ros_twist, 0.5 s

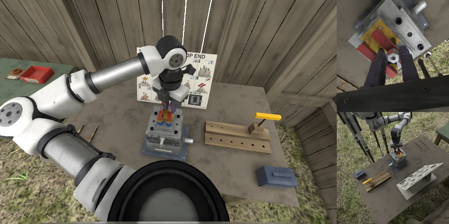R 576 -6 260, -1 0 -100, -62 -79 0, 22. Base. Head 0 54. Camera 243 0 695, 59 0 -81, 0 -100 0

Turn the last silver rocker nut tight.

twist: {linear: {x: 0.000, y: -0.001, z: 0.001}, angular: {x: 0.01, y: 0.02, z: 2.18}}
gripper: {position: 0.022}
cmd_vel: {linear: {x: 0.000, y: 0.000}, angular: {z: 0.000}}
head: {pan: 0.00, tilt: 0.00}
